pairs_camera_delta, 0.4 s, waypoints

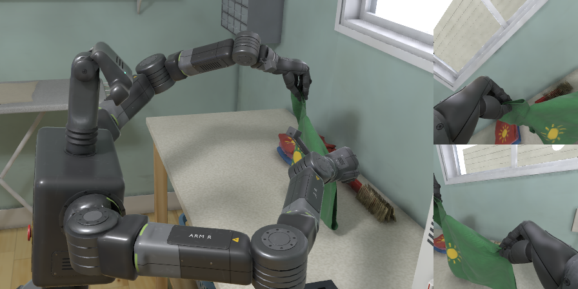R 297 58 1340, 5 29 96, 90 -44 9, 0, tips 14 40 125, 21 53 126, 4 50 127, -13 47 122, -28 49 109. L 240 -138 1480, 33 78 52, -90 44 -9, 0, tips 14 -40 125, 22 -51 126, 4 -50 126, -12 -47 122, -28 -48 110. Base. Camera 1638, 3 -91 -40

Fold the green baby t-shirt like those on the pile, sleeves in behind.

R: position x=-11 y=+11 z=+2 rotation rx=-0.6 ry=-0.5 rz=+0.9 thumb thumb_x=+3 thumb_y=+21 thumb_z=-8 index index_x=-1 index_y=-12 index_z=-4 middle middle_x=+1 middle_y=-8 middle_z=-4 ring ring_x=+0 ring_y=+0 ring_z=+0 little little_x=+0 little_y=+0 little_z=+0 | L: position x=-11 y=+11 z=+2 rotation rx=-0.5 ry=-0.7 rz=+1.3 grip=+1 thumb thumb_x=+2 thumb_y=-20 thumb_z=-8 index index_x=-2 index_y=+12 index_z=-5 middle middle_x=+0 middle_y=+6 middle_z=-3 ring ring_x=+0 ring_y=+0 ring_z=+0 little little_x=+0 little_y=+0 little_z=+0 | base forward=+0 left=+0 turn_left=+0.0
